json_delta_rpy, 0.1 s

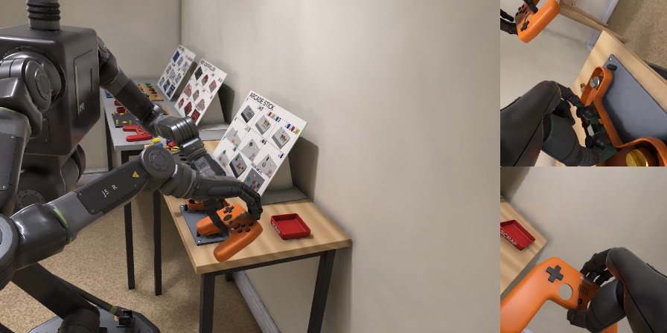R 436 -235 165, 44 -1 -90, 85 32 42, 52, tips 15 14 124, 21 81 125, 4 81 125, -13 82 122, -28 77 109. L 402 27 62, 44 13 -89, -29 96 0, 44, tips 15 -6 125, 15 -87 126, 6 -44 74, -10 -40 66, -22 -39 60. Base. Camera 364 -981 612, 11 91 -39, 99 -9 7

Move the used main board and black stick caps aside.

{"right": {"grip": 0.38}, "left": {"grip": 0.28, "thumb": {"thumb_x": 0.0, "thumb_y": -2.8, "thumb_z": 0.0}, "index": {"index_x": 0.5, "index_y": 2.9, "index_z": 0.0}, "ring": {"ring_x": 0.0, "ring_y": 0.0, "ring_z": -1.0}}}
